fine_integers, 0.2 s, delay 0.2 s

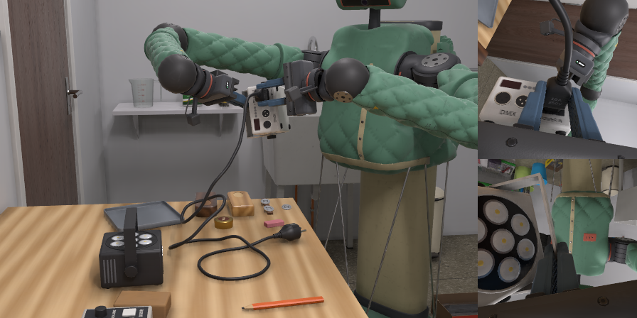R 685 62 1087, -91 12 -40, -2 -97 -25, 3. L 754 190 1125, 15 -97 -21, -10 -22 97, 28. Camera 1654 1079 1276, -66 -71 -23, -73 68 -1
68547,6181,108724,-24472,-1768,15742,290,75362,19029,112512,17826,244,2061,2755

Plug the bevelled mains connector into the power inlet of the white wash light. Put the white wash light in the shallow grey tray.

68758,6402,109023,-24222,-1668,15619,29,73908,17631,111803,17722,421,2240,69
